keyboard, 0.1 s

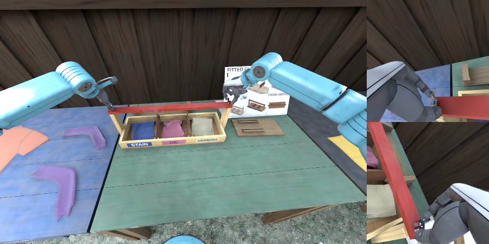R 219 367 513, 13 99 8, -51 0 86, 13, tips 14 27 124, 15 66 125, 6 44 75. L -331 368 466, 14 98 11, 62 0 -78, 12, tips 16 -28 124, 15 -66 125, 6 -43 74. Base. Head -5 45. Camera 1374, 0 71 70, 100 0 0

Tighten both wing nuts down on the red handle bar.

R> s1 e12 j4 x1 L> r1 k1 e12 j4
